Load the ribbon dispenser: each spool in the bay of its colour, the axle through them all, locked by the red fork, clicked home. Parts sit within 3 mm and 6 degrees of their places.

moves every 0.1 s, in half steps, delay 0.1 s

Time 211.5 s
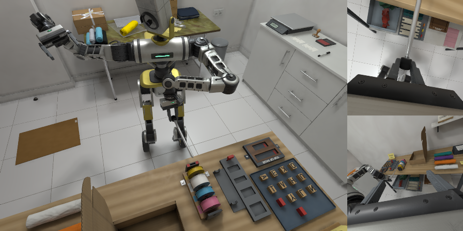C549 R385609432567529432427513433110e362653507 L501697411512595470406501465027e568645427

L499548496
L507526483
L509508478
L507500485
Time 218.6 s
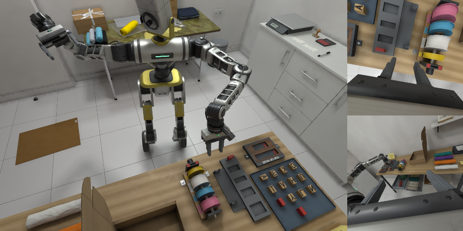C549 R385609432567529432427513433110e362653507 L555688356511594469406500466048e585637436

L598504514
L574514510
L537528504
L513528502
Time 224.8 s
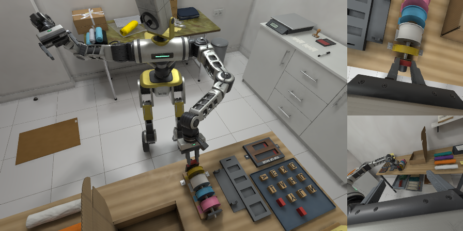C549 R385609432567529432427513433110e362653507 L524694347512593466406500466029e560641424

hold
hold
hold
L500502500
L500506500
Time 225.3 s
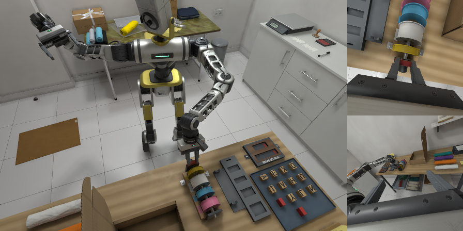C549 R385609432567529432427513433110e362653507 L524696347512593466406500466029e560641424

L500510500
L500514500
L500518500
L500522500
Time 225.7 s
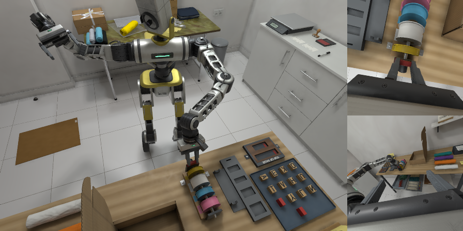C549 R385609432567529432427513433110e362653507 L524696347512593465406500465029e560642424

L500528500502500499500
L500532500
L500536500
L500540500
L500544500
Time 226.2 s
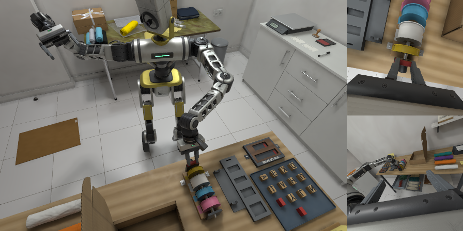C549 R385609432567529432427512433110e362653507 L524696347513593465406500465029e560642424

L500548500
L500552500
L500556500
R501502491 L501506496502500499500
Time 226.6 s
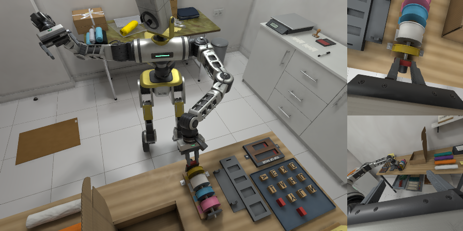C549 R385609433567529432427512433110e362653507 L524696347513592464406500465029e560642424

L499506498504500501500
hold
hold
hold
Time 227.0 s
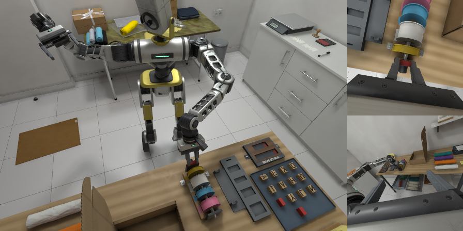C549 R385609432567529432427512433110e362653507 L524696347513593465406500465029e560642424

hold
L498502501503502501500
L498496501
hold
hold
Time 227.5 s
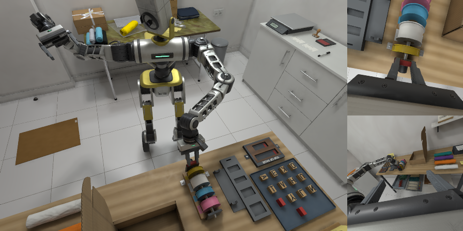C549 R385609432567529432427513433110e362653507 L524696347513593465406500465029e561642424

L500500500500500500500
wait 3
L500500500500500500515
hold
hold
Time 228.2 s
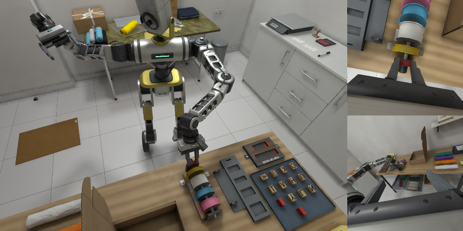C549 R385609432567529432427513433110e362653507 L524696347513593465406500465031e561642424

hold
L500498500
L499480503503500501500
L499456503503500501523
L499434503
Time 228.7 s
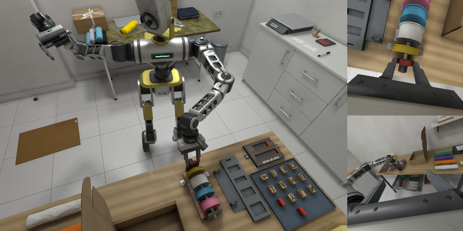C549 R385609432567529432427513433110e362653507 L524694347513593466406500465044e561641424

L498424507502500499525
L498432507
L498450505
L498470505
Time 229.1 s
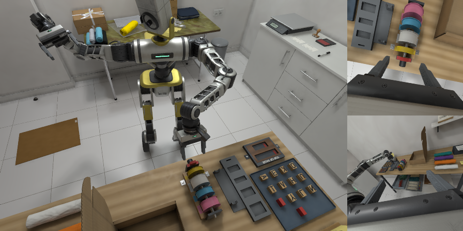C549 R385609432567529432427513433110e362653507 L524679348513593466406500465080e561633424

L499486503
L500492500
L500496500
hold
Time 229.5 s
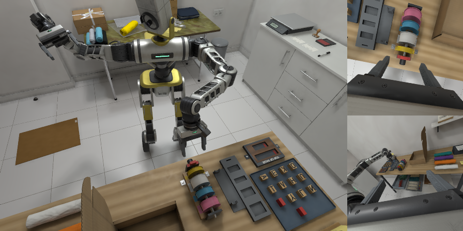C549 R385609432567529432427513433110e362653507 L524675349513593466406500465080e561631424

L500500500
hold
hold
hold
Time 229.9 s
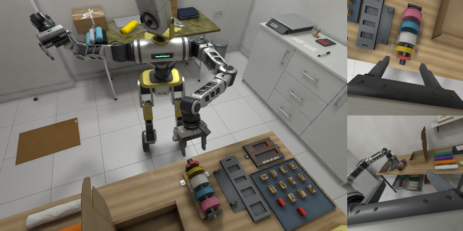C549 R385609432567529432427513433110e362653507 L524674349513593466406500465080e561631424

hold
hold
hold
hold
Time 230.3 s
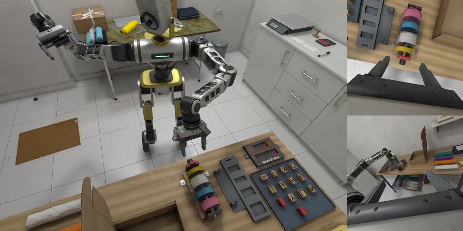C549 R385609432567529432427513433110e362653507 L524674349513593466406500465080e561631424

done
